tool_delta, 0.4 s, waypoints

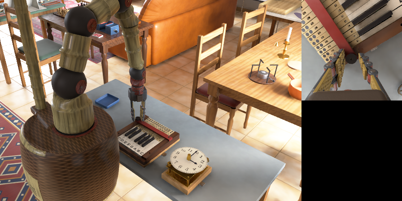R -53 1016 1398, 0 100 -1, -95 0 -30, 35. Base. Camera 1095, 1 54 84, 100 -2 0

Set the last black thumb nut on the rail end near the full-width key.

R498502484500500500500 B500500500
